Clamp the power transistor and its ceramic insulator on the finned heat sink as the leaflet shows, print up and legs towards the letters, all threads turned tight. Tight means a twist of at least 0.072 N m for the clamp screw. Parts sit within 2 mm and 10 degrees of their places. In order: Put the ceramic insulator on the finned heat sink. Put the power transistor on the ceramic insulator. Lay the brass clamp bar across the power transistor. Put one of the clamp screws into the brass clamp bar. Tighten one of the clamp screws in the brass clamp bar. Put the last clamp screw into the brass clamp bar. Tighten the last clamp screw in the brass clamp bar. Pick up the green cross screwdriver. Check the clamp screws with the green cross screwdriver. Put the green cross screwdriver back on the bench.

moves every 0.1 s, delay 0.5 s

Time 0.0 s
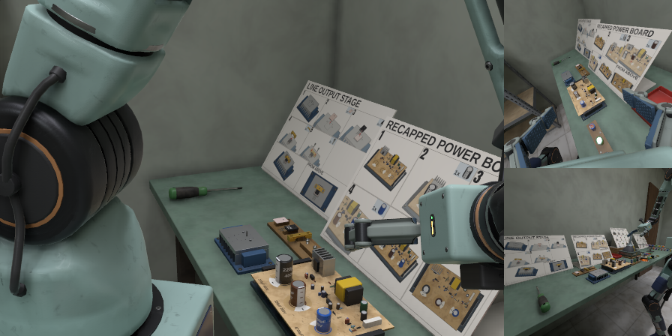C519 R545567382492553584600505506138e508455338

hold
B502502500
B506506500
B511513500
B516519500
B521524500
B525528500
B528532500
B529533500
B530534500
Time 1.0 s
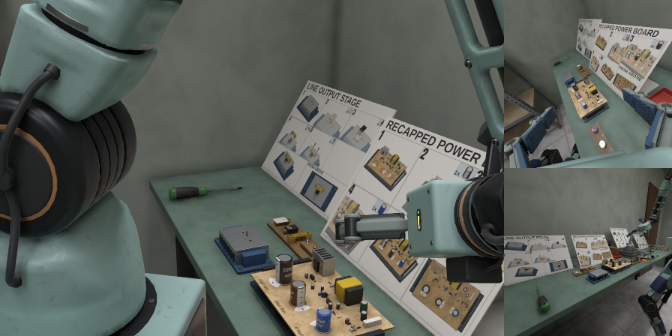C519 R542567386492553584600505506138e506455341

B530534500
B529533500
B526530500
B522525500
B518520500
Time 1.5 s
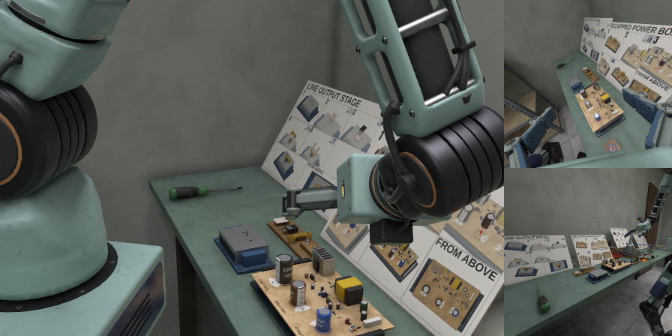C519 R528567404492553584600505506138e493455358

B513515500
B508509500
hold
hold
hold
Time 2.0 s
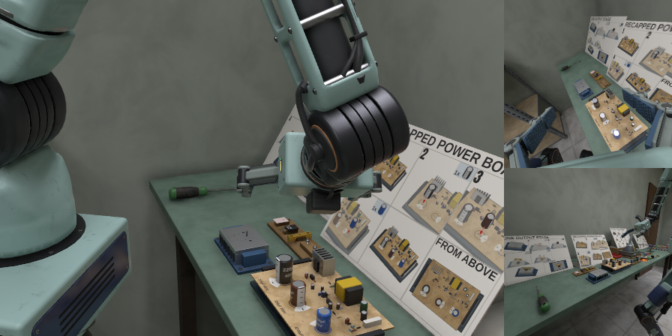C519 R515567421492553584600505506138e479455376

hold
hold
R501501510496495499460
R501502522491488499460
R501505534486482498460
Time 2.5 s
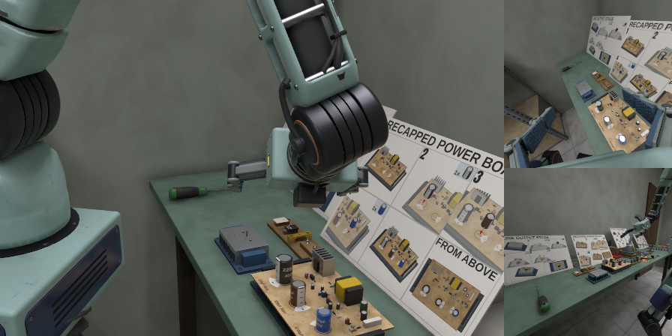C519 R512567424492553584600505506138e475455380

R501507540483479496460
R501507544482478493460
R502508543483478492460
R502510542484478490460
R502513544485477489460
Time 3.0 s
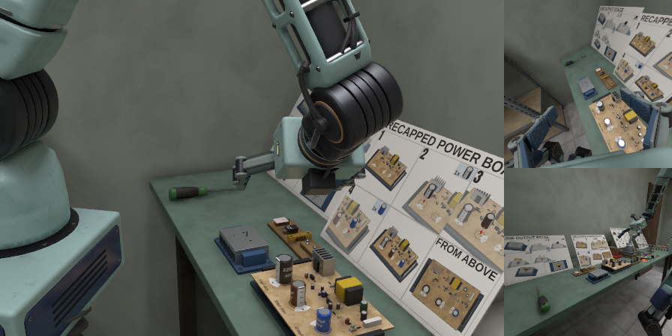C519 R512568430482561578598506518127e475454384

R502514543486477488473
R503516542487477486500
R503517542489477485500
R502519543491477484500
R502521542492476483500
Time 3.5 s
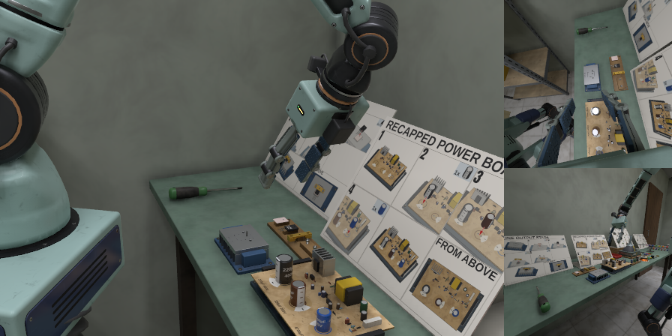C519 R513573454467585542582505556056e474455403

R503522541493476483500
R503523540495476483500
R503525542497475483500e488517533
R503527541499476483500e487517531
R503528539500476483500e485518530
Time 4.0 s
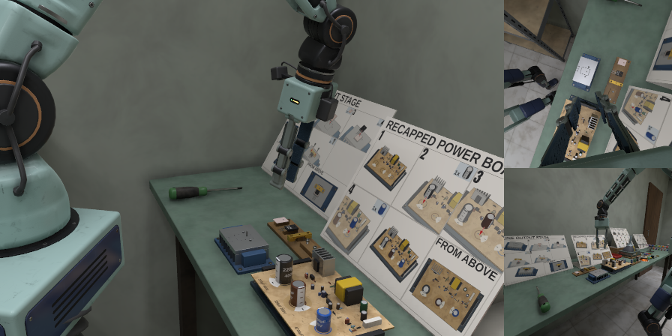C519 R514583477480598509551503586036e474462424

R503530539501475483500
R503531539502475484500
R503528533503478487500
R502523525503482489500
R502516516503488492500
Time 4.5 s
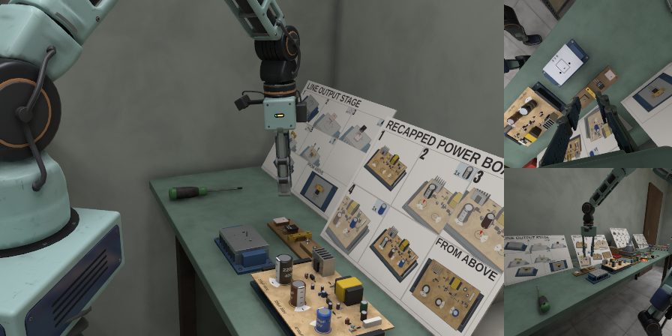C519 R516597500511599499507500600036e468472444

R501511510502492495500
R502506504501496498500
hold
hold
hold
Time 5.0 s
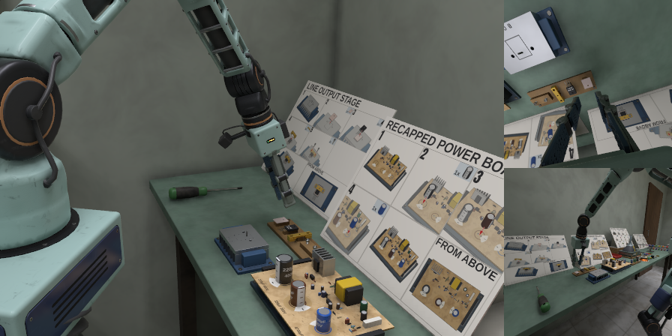C519 R517611518533594511467500595036e460483458

hold
hold
R501500499
hold
hold
hold
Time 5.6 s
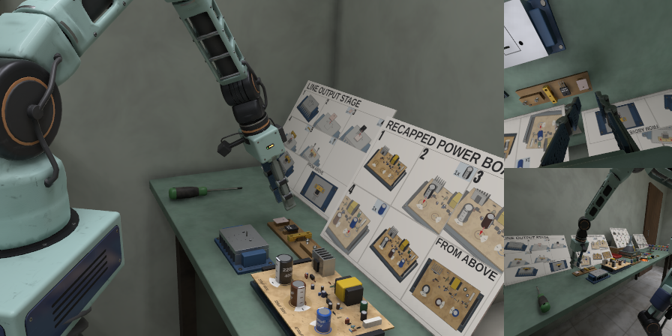C519 R517613520535593514463500593036e458485461

R500505499
R501511498
R501514497
R501514498
R500512499
R500509500
R500506500
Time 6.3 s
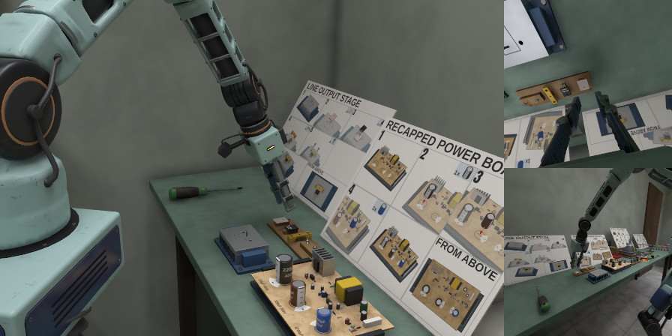C519 R518614520535593514463500593036e459485461

R500505500
hold
hold
hold
hold
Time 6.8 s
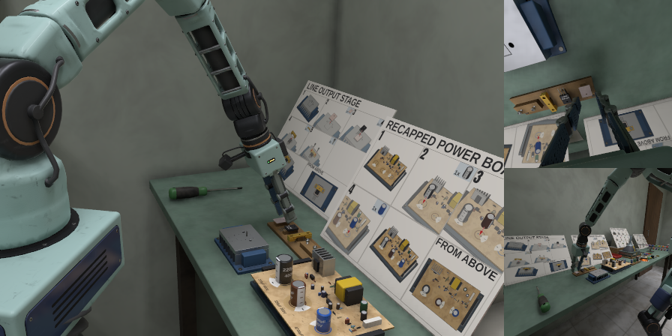C519 R518621519535593514463500593036e459489463

R500500500500500500464
hold
hold
hold
hold
hold
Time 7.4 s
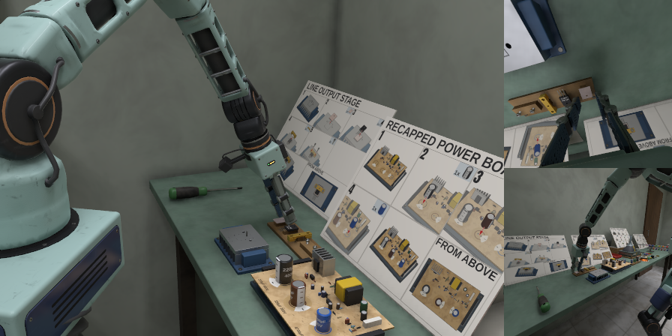C519 R518622519535593514463500593036e459490464

hold
hold
R500489500
R498478498
R493471489
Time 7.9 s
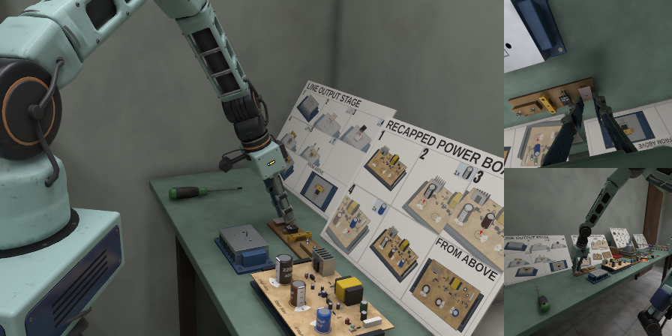C519 R518622519535593514463500593023e459490464

R486471479
R479481469
R475493462499500500500
R473500458
R473501459
R476502464
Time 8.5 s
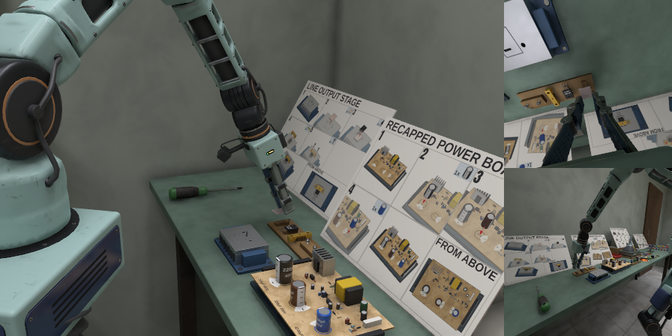C519 R517614517535593515463500593023e457483460

R481503472
R488505482
R493507489
R497505495
hold
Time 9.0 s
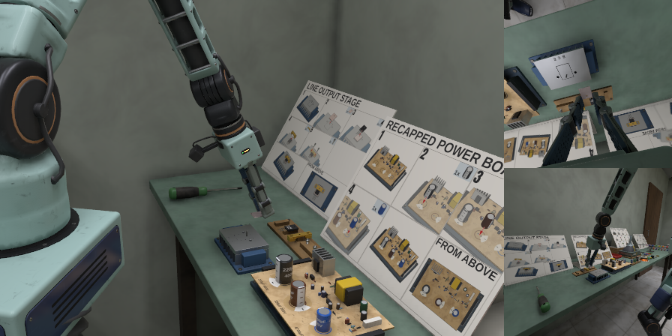C519 R503609497535592515462499593023e445470453

hold
R500502500
R500504500
R500505500
R500505501
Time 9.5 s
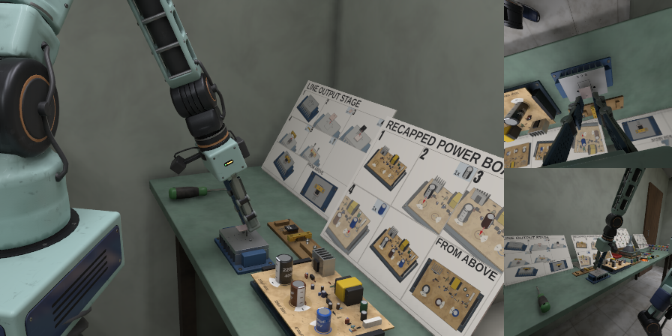C519 R497611488535593514462500593023e439469453

R500504501
R500504500
R500505499
R500505500
R500503500
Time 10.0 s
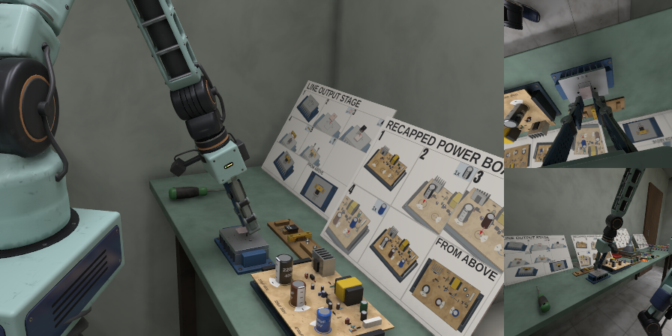C519 R497612488535593514463500593023e439470454

R500502500
hold
hold
R500501500500500500510
hold
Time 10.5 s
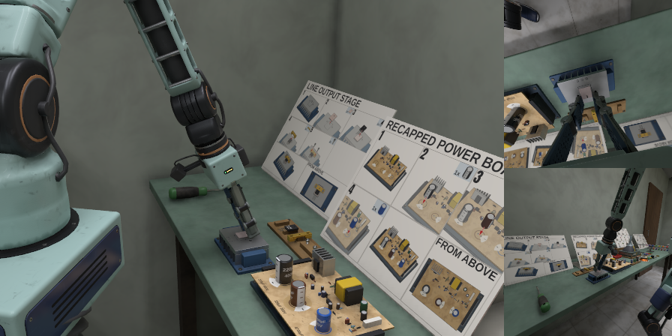C519 R497615488535593514463500593023e439472456

hold
hold
R501499500
R504491502
R508483507
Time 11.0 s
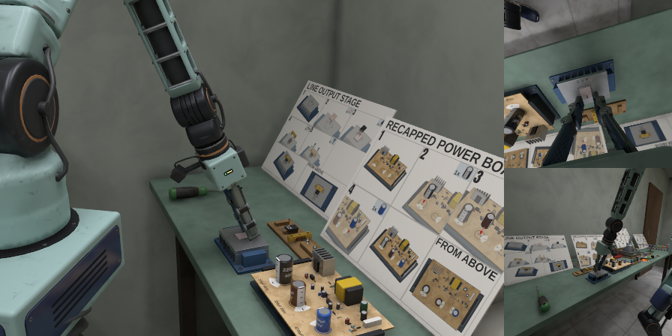C519 R497615488535593514462500593024e439472457

R521485517
R533493526
R540499531
R540502532e538517502
R535505528
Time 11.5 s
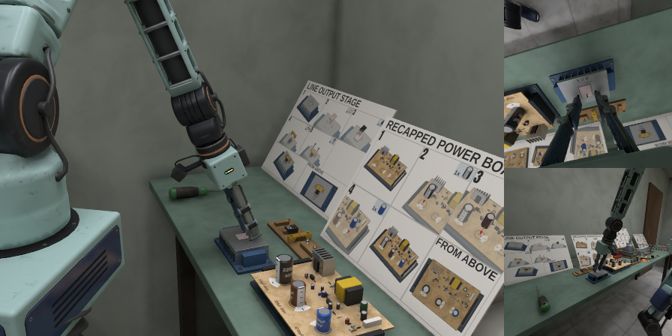C519 R498614488535593514462500593033e440471456

R528509522
R516512513
R507512506
R502507502
hold
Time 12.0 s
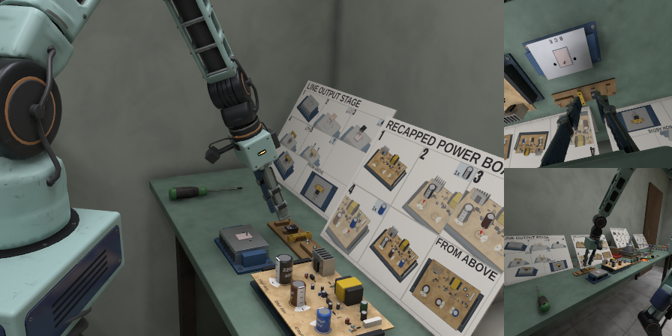C519 R514610502535593513463501593033e456475454

hold
hold
R500506500
R500511500
R500512500
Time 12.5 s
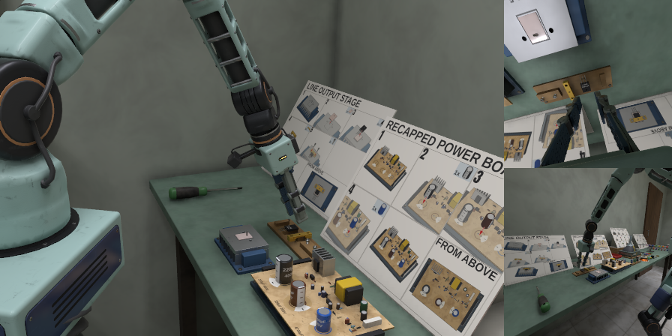C519 R523615509535593514463500593033e463482457

R500509501
R500507500
R500504500
hold
hold
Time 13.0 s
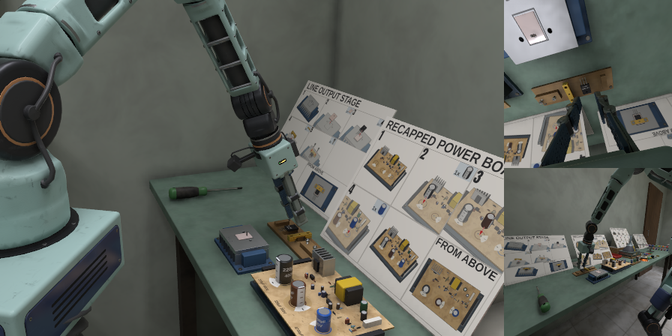C519 R523618508535593514463500593033e463484458

hold
hold
R500500500500500500467
hold
hold
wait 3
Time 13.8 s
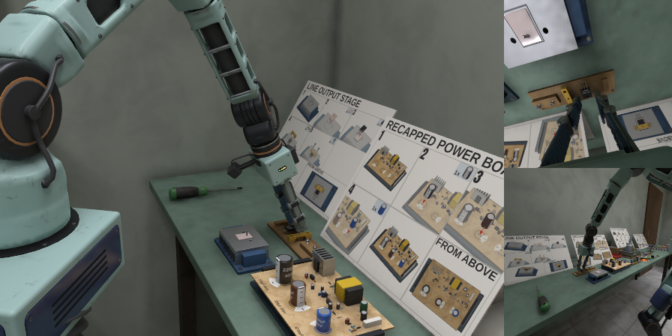C519 R523621509535593514462500593033e463486459

hold
hold
R500491500
R498481499
R492472494
